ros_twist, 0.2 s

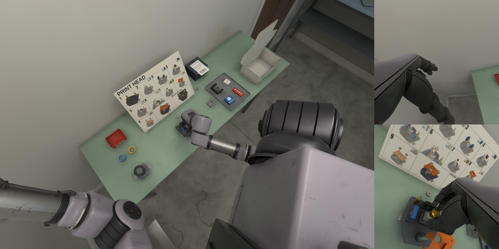R 316 -363 946, -2 0 -100, 81 -59 -1, 27, tips 15 25 125, 22 68 125, 5 68 125, -11 40 66, -27 38 59. L 606 141 1349, 0 0 -100, -100 0 0, 96, tips 15 12 123, 26 -105 124, 5 -106 125, -16 -106 122, -40 -102 103. Base. Head -66 68. Camera 183 -52 1764, 15 -34 -93, -92 -40 0

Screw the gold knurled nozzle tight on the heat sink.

right_twist: {linear: {x: 0.000, y: 0.000, z: 0.000}, angular: {x: -0.02, y: -0.01, z: 2.07}}
right_gripper: {position: 0.027}
right_thumb: {thumb_x: 0.000, thumb_y: 0.000, thumb_z: 0.000}
right_index: {index_x: 0.000, index_y: 0.000, index_z: 0.000}
right_middle: {middle_x: 0.000, middle_y: 0.000, middle_z: 0.000}
right_ring: {ring_x: 0.000, ring_y: 0.000, ring_z: 0.000}
right_little: {little_x: 0.000, little_y: 0.000, little_z: 0.000}
left_twist: {linear: {x: 0.000, y: 0.000, z: 0.000}, angular: {x: 0.00, y: 0.00, z: 0.00}}
left_gripper: {position: 0.096}
left_thumb: {thumb_x: 0.000, thumb_y: 0.000, thumb_z: 0.000}
left_index: {index_x: 0.000, index_y: 0.000, index_z: 0.000}
left_middle: {middle_x: 0.000, middle_y: 0.000, middle_z: 0.000}
left_ring: {ring_x: 0.000, ring_y: 0.000, ring_z: 0.000}
left_little: {little_x: 0.000, little_y: 0.000, little_z: 0.000}
cmd_vel: {linear: {x: 0.000, y: 0.000}, angular: {z: 0.00}}
head: {pan: 0.00, tilt: 0.00}
